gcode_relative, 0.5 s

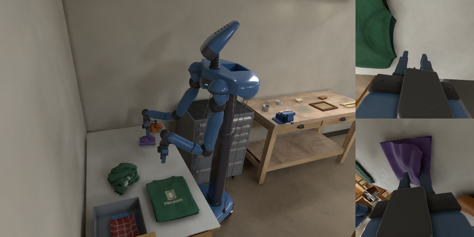R 465 -358 31, 0 56 -83, -9 -82 -56, 30. L 417 125 127, 7 -2 -100, 1 -100 2, 35. Base. Camera 666 1447 1206, -23 -85 -48, -97 24 3

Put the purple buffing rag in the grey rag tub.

T1 G91 G1 X-2.2 Y-42.3 Z14.9 A-1.7 B0.3 C0.0 S30.1
